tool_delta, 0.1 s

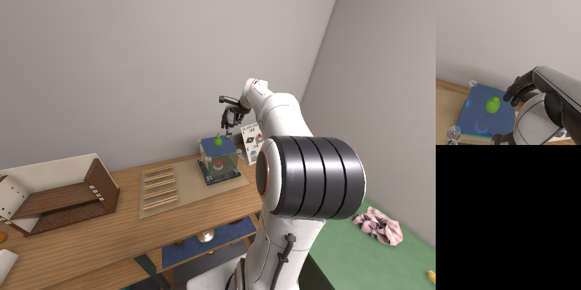R 46 395 680, -22 97 2, -9 -4 99, 72, tips 22 20 177, 34 113 178, 9 113 178, -14 57 94, -30 55 85. Base. Camera 791, 0 59 81, 100 0 0

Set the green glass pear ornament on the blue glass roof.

R498493498502500500501t500499500i500500500m500500500r500500500l500500500 B500500500
